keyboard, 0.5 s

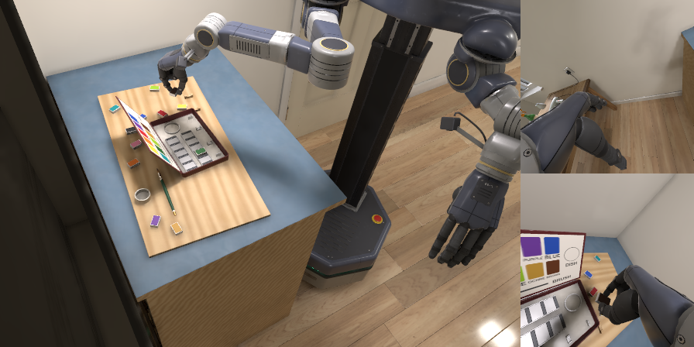R -186 737 915, 0 100 0, -92 0 39, 5, tips 15 33 124, 15 61 125, 7 44 63, -10 42 56, -22 42 51. L 401 630 408, 0 100 0, 51 0 86, 96, tips 15 12 123, 21 -106 124, 4 -106 125, -13 -107 122, -28 -104 102. Base. Camera 877, 6 76 64, 100 -8 0

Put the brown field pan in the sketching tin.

R> d29 f10 s48 e20 x5
